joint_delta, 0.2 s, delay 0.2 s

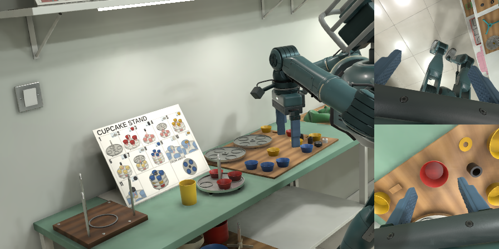R joints 59 103 -78 78 -78 74 -63, 258 -675 80, 0 2 -100, -60 80 2, 68. L joints 126 68 -93 126 -61 106 -104, 311 268 302, 0 0 -100, 26 -97 0, 110. Torso joints 385. Base. Camera 366 1520 689, 16 -95 -26, -98 -14 -10

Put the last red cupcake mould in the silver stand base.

R496496491491502487493500 B500500500
